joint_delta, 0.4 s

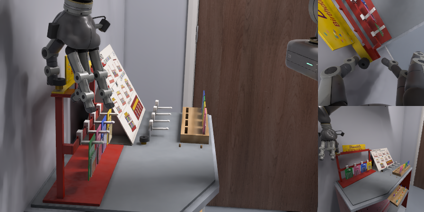R joints -10 56 17 56 -53 79 -121, 793 158 302, 16 -20 -97, -61 75 -26, 64, tips 0 -46 176, 30 117 163, 0 41 178, -30 124 157. Torso joints 922. Base. Camera 774 1271 564, -17 -95 -27, -99 17 4

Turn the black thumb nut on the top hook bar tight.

R510452524598493459566497t500502499i500507495m500500500r500500500 T501 B500500500
